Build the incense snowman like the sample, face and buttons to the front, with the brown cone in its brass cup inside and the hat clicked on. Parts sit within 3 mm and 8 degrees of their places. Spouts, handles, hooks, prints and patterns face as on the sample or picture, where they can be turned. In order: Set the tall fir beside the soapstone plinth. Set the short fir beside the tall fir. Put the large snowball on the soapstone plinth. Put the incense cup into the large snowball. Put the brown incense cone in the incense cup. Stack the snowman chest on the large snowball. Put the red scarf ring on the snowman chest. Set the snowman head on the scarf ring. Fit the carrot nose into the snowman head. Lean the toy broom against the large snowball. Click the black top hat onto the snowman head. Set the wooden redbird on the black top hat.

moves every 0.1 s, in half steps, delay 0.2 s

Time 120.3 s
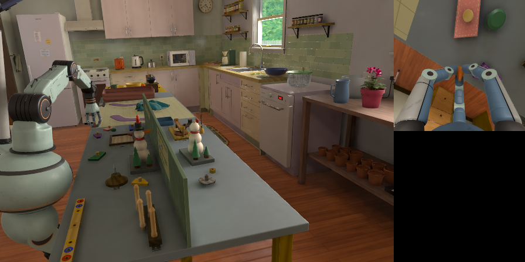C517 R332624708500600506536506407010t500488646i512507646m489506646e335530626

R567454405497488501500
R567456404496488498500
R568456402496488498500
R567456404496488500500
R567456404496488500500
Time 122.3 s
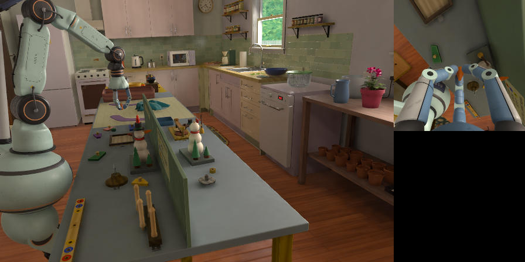C517 R408574605500600502573502432009t500488646i512507646m489506646e352468554

R557464425498490499500
R543474445496492498500
R527484466
R513492486
R504498495
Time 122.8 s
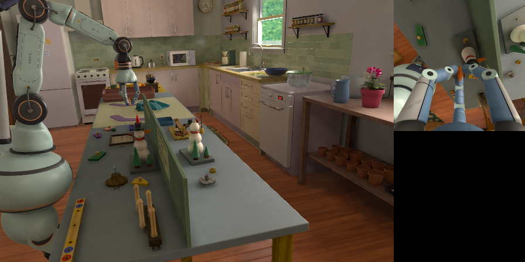C517 R421565586500600502579501439009t500488646i512507646m489506646e350466549

hold
R500500500
hold
B497499501
B493498503
B488496505
B482494507
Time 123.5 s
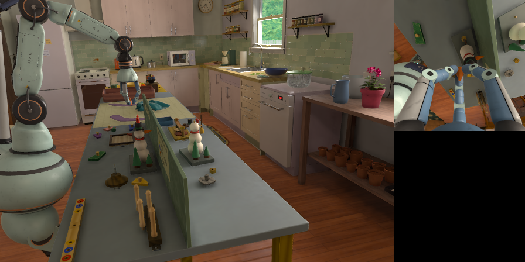C517 R423564584501600501579500439009t500488646i512507646m489506646e350466549

B477492509
B473490511
B468489513
B464487515
B459486517
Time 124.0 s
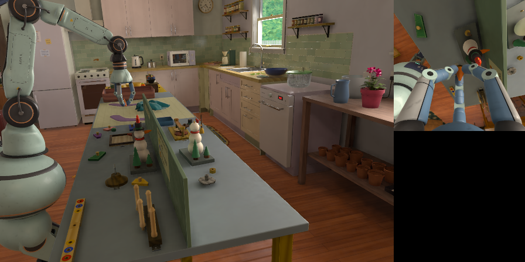C517 R417564576501600500581500442009t500488646i512507646m489506646e346466539

B455484519
B451482520
B448481521
B445480523
Ri490496494m510495494 B442479525
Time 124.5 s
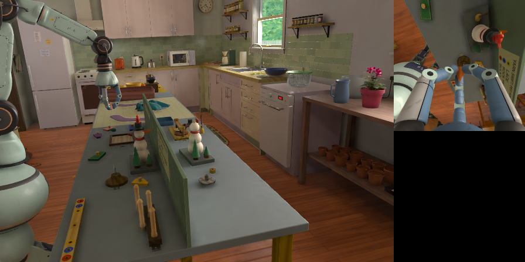C517 R405564558501600500585500447009t500488646i512507646m489506646e337466517

B439478525
B437478526
B435477527
B433475528
B432475528
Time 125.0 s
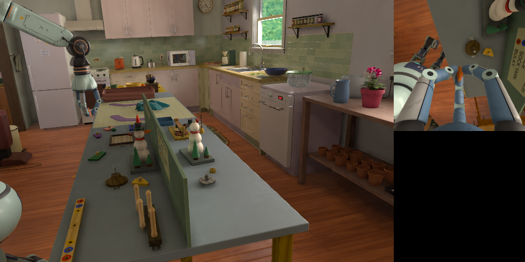C517 R392564535501600500589500454010t500489646i511507645m488506646e326466485

B431475528
B432475528
B431475529
B431475529
B432475528
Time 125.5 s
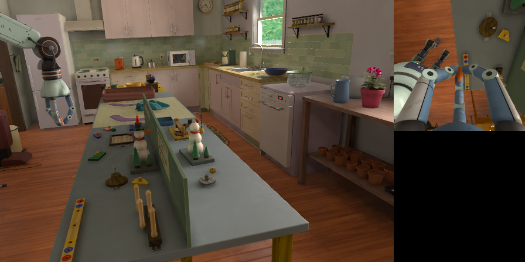C517 R377564501501600501594500465010t500489646i511508645m488506646e318466446

Ri491495495m511495494 B433475528
B435476527
B436477527
B438478526
B441478525
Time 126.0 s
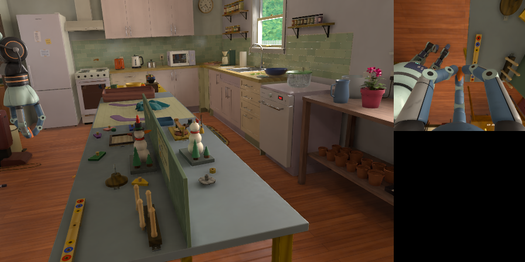C517 R367564468501600501597500475010t500489646i511507645m488506646e314466408

B444480523
B447481522
B450482520
B453483519
B458485517
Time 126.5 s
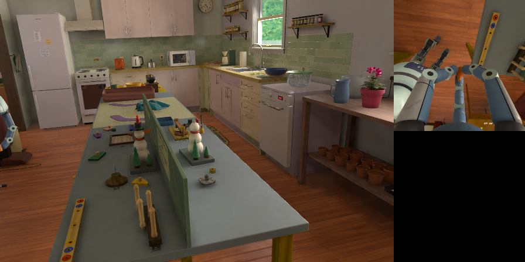C517 R362564442500600501599500484010t500489646i511507645m488507646e314466374

R500502504499500502500 B462487516
B467489514
R499500502 B472490512
Ri492495496 B476491510
B480493508
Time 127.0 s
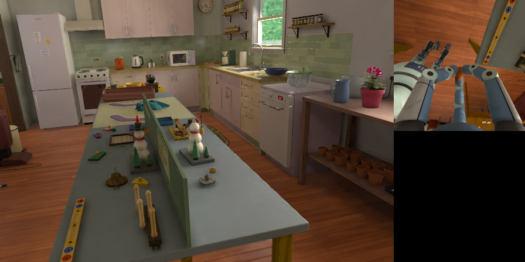C517 R358564419500600501600500491010t500489646i511507645m488507646e316467351

B485496506
B491497504
B496499501
B499499500
B500498500
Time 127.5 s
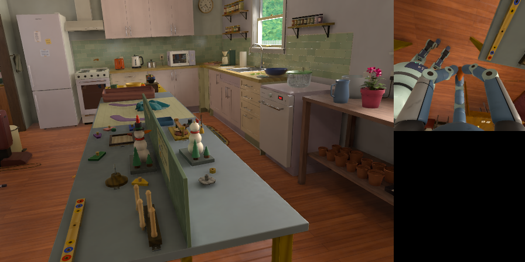C517 R358564410500600501600500494010t500489646i512507646m489507646e317467341

B500496501
B500495502
B500493502
B500492502
B500490502
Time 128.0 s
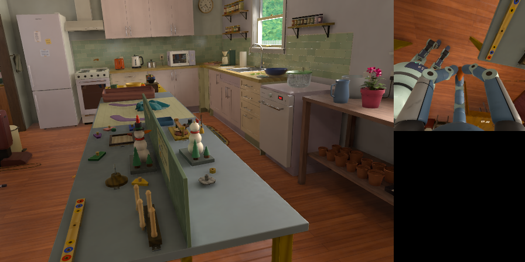C517 R359564410500600500600500494010t500489646i512507646m489507646e319467341

B499489503
B499487503
B500486503
B500484504
B500483504
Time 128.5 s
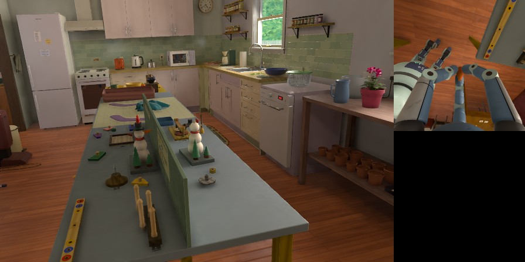C517 R363564409500600500600500495010t500489646i512507646m489507646e324467340

B500481505
B499480505
B499478505
B500477505
B500476506
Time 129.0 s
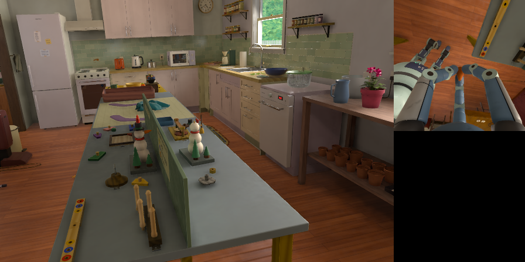C517 R372564409500600500600500497010t500489646i512507646m489507646e334467338

B500475506
B499474506
B499472507
Rt500508496i490496496m510494495 B499471507
B500470507
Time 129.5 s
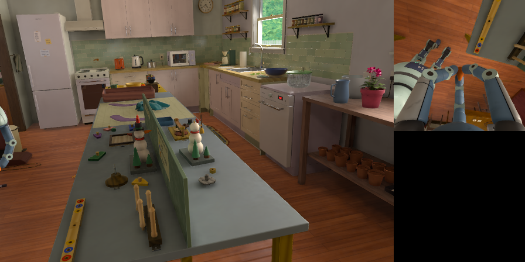C517 R382564408500600500600500499010t500489646i512507646m489507646e347467337

B500469507
B500468508
B499467508
B499466508
B500465509
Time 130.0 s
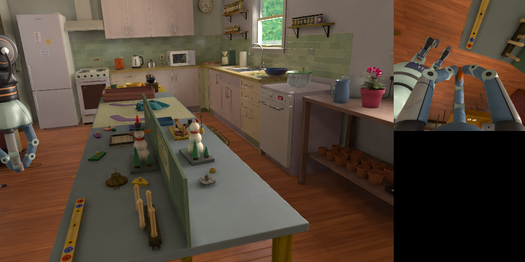C517 R398564407500600500600500502010t500489646i511508646m488507646e363467335

B500465509
Ri491494495m512494494 B499464509
B499463509
B499462509
B500462509
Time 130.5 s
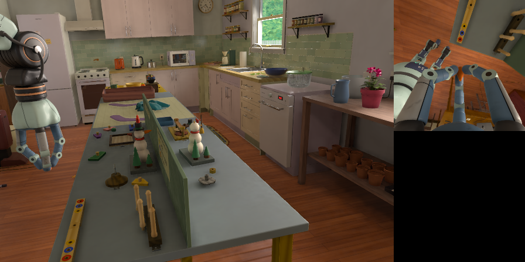C517 R414564407500600500600500505010t500489646i511508646m488507646e382467334

B500461509
B500461509
B499461509
B499461510
B499460510
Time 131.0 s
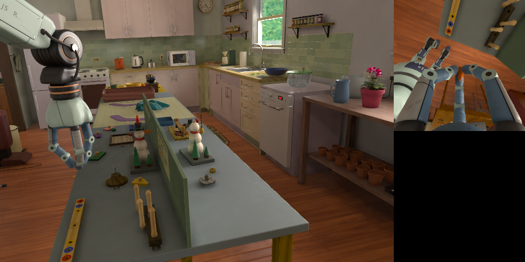C517 R432564407500600500600500509010t500489646i511508646m488507646e403467333

B500459510
B500459510
B499459510
B499459509
B499459510
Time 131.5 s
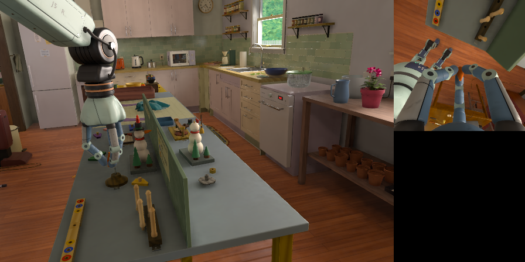C517 R451564408500600500599500512010t500489646i511508646m488507646e424467333

B500460510
B500460510
B499460509
B499460509
B500460510
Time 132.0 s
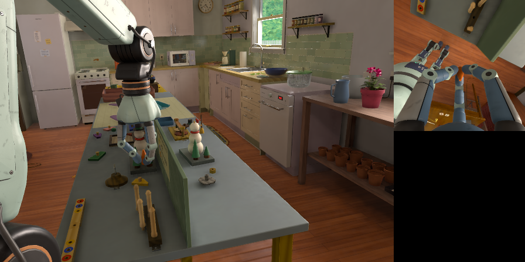C517 R468564410499600500599500516010t500489646i511508646m488507646e446467334

B500461510
B499461509
B499462509
B499462509
B500463509
